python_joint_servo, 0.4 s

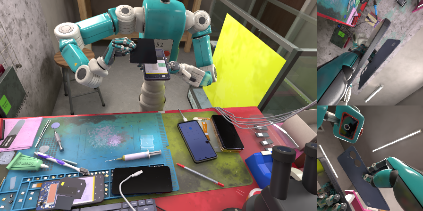R joints 72 70 -76 100 34 81 49, 308 -139 1012, 5 99 11, -27 -9 96, 0, tips 10 27 82, 14 34 83, 3 33 82, -8 32 80, -16 29 72. L joints 39 15 -36 107 126 -39 110, 331 -66 1001, 0 -47 88, 0 88 47, 19, tips 31 -70 49, 18 -96 63, 2 -101 67, -12 -95 65, -26 -79 58. Torso joints 246. Camera 834 -178 1273, -71 19 -68, 16 98 10
right.servo_j([1.249, 1.220, -1.320, 1.738, 0.596, 1.421, 0.855])
right.gripper.move(0.000)
right.move_thumb(0.010, 0.027, 0.082)
right.move_index(0.014, 0.034, 0.083)
right.move_middle(0.003, 0.033, 0.082)
right.move_ring(-0.008, 0.032, 0.080)
right.move_little(-0.016, 0.029, 0.072)
left.servo_j([0.687, 0.263, -0.620, 1.873, 2.203, -0.686, 1.917])
left.gripper.move(0.019)
left.move_thumb(0.031, -0.070, 0.049)
left.move_index(0.018, -0.096, 0.063)
left.move_middle(0.002, -0.101, 0.067)
left.move_ring(-0.012, -0.095, 0.065)
left.move_little(-0.026, -0.079, 0.058)
torso.move(0.246)

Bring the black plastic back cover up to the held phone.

right.servo_j([1.254, 1.188, -1.327, 1.732, 0.587, 1.420, 0.854])
right.move_thumb(0.009, 0.039, 0.076)
right.move_index(0.013, 0.025, 0.079)
right.move_middle(0.003, 0.032, 0.081)
right.move_little(-0.017, 0.030, 0.072)
left.servo_j([0.691, 0.264, -0.622, 1.877, 2.200, -0.682, 1.922])
left.move_thumb(0.032, -0.070, 0.049)
left.move_middle(0.003, -0.101, 0.068)
left.move_little(-0.027, -0.081, 0.055)
